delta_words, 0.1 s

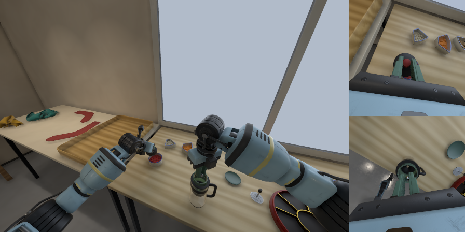R 103 397 312, -3 100 5, 91 1 41, 12. L -139 466 538, 24 69 68, 94 0 -34, 20. Base. Camera 579, 0 44 90, 100 0 0

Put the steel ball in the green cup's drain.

R right 1 down 21 away 1 tipaway 0 close 12 L right 0 close 20 B500500500
